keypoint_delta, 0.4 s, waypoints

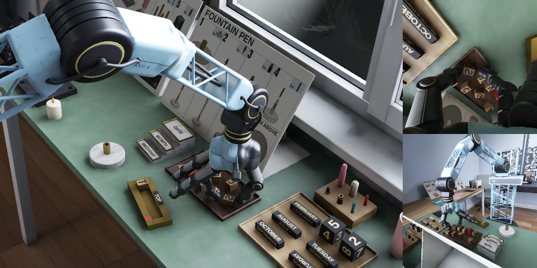R 109 1075 1149, -4 100 0, -100 -4 7, 32, tips 0 -29 176, 30 125 156, 0 27 178, -30 125 156. Camera 1113, 3 62 79, 100 -4 0

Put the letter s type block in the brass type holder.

R500503500505499500496499500t500500500i500500500m500500500r500500500
